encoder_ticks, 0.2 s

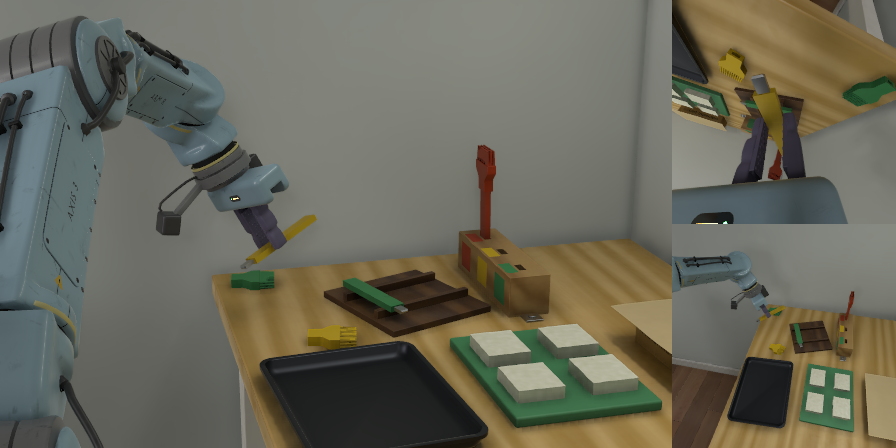R joints -27 55 -20 59 -34 75 22, 729 129 101, 21 -42 -88, 41 86 -31, 18. Torso joints 454. Camera -421 -431 528, 88 36 -31, 37 -93 -1
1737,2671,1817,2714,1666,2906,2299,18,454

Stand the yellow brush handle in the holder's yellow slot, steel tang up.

1736,2664,1847,2736,1588,2884,2066,0,454
